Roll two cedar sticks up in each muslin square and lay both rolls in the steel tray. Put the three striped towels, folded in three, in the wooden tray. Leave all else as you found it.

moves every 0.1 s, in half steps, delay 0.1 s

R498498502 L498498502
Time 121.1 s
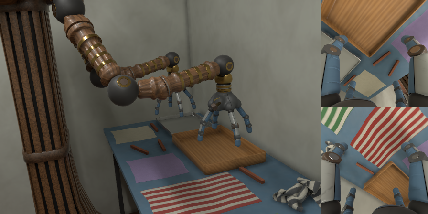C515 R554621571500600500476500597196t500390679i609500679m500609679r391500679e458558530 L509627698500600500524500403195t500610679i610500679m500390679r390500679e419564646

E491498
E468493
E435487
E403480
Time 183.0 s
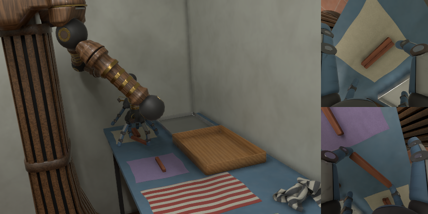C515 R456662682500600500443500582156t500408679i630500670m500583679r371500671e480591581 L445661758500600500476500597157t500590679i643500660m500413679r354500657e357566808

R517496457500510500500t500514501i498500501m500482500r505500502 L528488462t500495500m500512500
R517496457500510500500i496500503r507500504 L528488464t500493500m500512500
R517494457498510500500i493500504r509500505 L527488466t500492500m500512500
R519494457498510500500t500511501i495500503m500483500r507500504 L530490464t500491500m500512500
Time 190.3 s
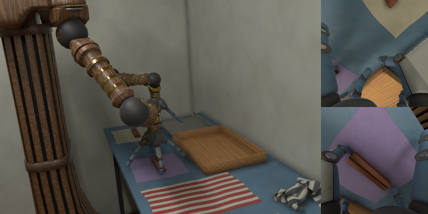C515 R478677634500600500476500597184t500399679i646500658m500602679r355500658e466580534 L481655710500600500476500597036t500528679i646500657m500472679r356500660e410587786

R498458500
R498456500
R498456500
R498456501
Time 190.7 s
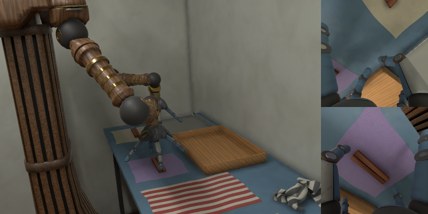C515 R478667634500600500476500597184t500399679i646500658m500602679r354500657e467578532 L481655710500600500476500597036t500528679i646500657m500472679r356500660e410587786

R498466501
hold
hold
hold
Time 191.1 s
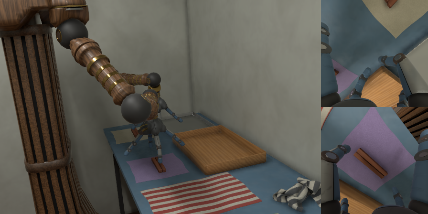C515 R478663634500600500476500597184t500399679i646500658m500602679r354500657e468576532 L481655710500600500476500597036t500528679i646500657m500472679r356500660e410588786

hold
R503498497t500505500m500494500 L499498498t500499500m500501500r498500498
R508496494t500511500m500489500 L501498496t500496498i498500502m500506498r499500499
R513496491t500510500m500488500 L502500492t500497500i501500500m500502500r497500497
R515498487t500507500m500488500 L502500490t500498499i500500501m500502499r497500497
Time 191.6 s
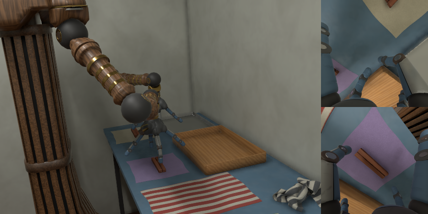C515 R479662633500600500476500597167t500407679i646500658m500594679r354500657e468575531 L482655710500600500476500597031t500526678i645500658m500475678r357500661e411588785

R518498486t500505500m500488500 L503498488t500495498i496500503m500507497r499500499
R517496488t500505500m500488500 L503498488t500499500i499500500m500501500r497500497
R517496488t500506500m500488500 L503500488t500497499i499500501m500504498r498500498
R517496488t500507500m500488500 L502500490t500495497i494500505m500508496r501500501
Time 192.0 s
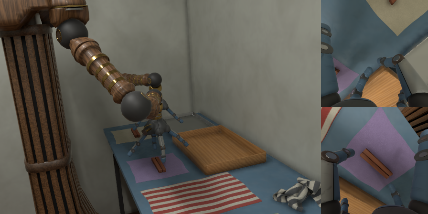C515 R483662630500600500476500597145t500414679i646500658m500579679r354500657e468573529 L483655707500600500476499597025t500523678i643500659m500478677r359500662e413588784

R517496488t500508500m500488500 L502498490t500501501i502500499m500498501r495500496
R517496488t500508500m500488500 L502498490t500500501i501500500m500501500r496500497
R517498488t500508500m500488500 L502498490t500497499i496500503m500505498r501500501
R517498488t500508500m500488500 L503500488t500502501i502500498m500495502r497500497
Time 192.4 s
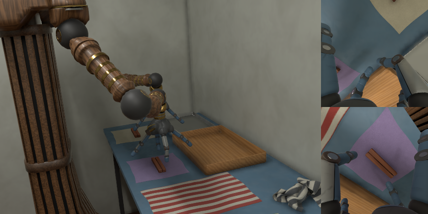C515 R488661627500600500476500597121t500424679i646500658m500564679r354500657e469571527 L484655705500600500476500597021t500521677i643500660m500481676r357500660e415589782

R518496486t500510500m500488500 L503500488m500494504
R518496486t500511500m500488500 L502498490m500493504
R517496488t500512500m500488500 L502498490r496500496
R515496489t500512500m500488500 L502500490
